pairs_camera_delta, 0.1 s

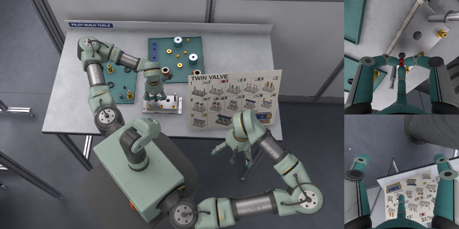R 239 137 1211, 2 46 89, -64 -68 36, 142, tips 0 -82 147, 71 41 147, -71 41 147. L -84 -87 1581, 1 46 89, 87 43 -24, 11, tips 0 14 133, 13 -7 133, -11 -6 133. Base. Camera 1436, -2 -45 -89

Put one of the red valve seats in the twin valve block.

R: position x=+0 y=+0 z=+0 rotation rx=+0.0 ry=-0.1 rz=+0.0 | L: position x=+0 y=+7 z=+11 rotation rx=+0.1 ry=+0.2 rz=+0.0 grip=-11 thumb thumb_x=+0 thumb_y=-4 thumb_z=-3 index index_x=-5 index_y=+3 index_z=-4 middle middle_x=+5 middle_y=+3 middle_z=-4 | base forward=+0 left=+0 turn_left=+0.0
